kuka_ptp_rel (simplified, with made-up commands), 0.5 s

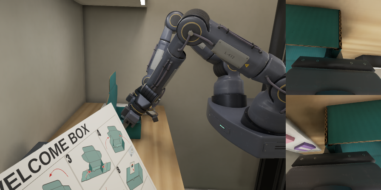R joints -3 52 -15 107 22 -17 -27, 570 -239 828, 58 -5 -81, 9 100 0, 9. L joints -22 68 3 90 75 -29 -70, 589 -30 829, 58 -5 -81, 9 100 0, 9. Torso joints 551. Base. Camera 559 813 1222, -8 -96 -26, -100 7 4

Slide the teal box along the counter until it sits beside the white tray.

R: PTP_REL {A1 -4.26, A2 2.34, A3 -2.71, A4 -3.86, A5 3.86, A6 2.82, A7 -0.07}
R: GRIP(7.9)
L: PTP_REL {A1 2.00, A2 -0.21, A3 -0.89, A4 -2.12, A5 1.87, A6 2.21, A7 -4.14}
L: GRIP(8.0)
